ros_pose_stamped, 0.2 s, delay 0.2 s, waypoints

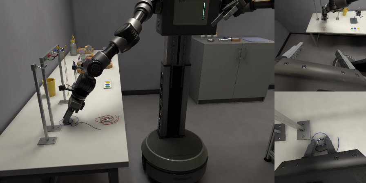R 533 -719 816, 8 -53 -85, -99 -14 0, 32. L 428 45 1256, 22 -75 -62, -95 -2 -32, 110. Camera 1495 -474 1346, -92 10 -38, 11 99 0
right_pose: {position: {x: 0.5327, y: -0.7187, z: 0.8162}, orientation: {x: 0.726, y: -0.630, z: 0.210, w: 0.181}}
right_gripper: {position: 0.0323}
left_pose: {position: {x: 0.4280, y: 0.0448, z: 1.2564}, orientation: {x: 0.595, y: -0.674, z: 0.397, w: 0.184}}
left_gripper: {position: 0.1100}

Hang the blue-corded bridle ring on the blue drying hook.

right_pose: {position: {x: 0.5328, y: -0.7188, z: 0.8140}, orientation: {x: 0.729, y: -0.626, z: 0.210, w: 0.183}}
right_gripper: {position: 0.0223}
left_pose: {position: {x: 0.4281, y: 0.0447, z: 1.2564}, orientation: {x: 0.595, y: -0.674, z: 0.397, w: 0.184}}
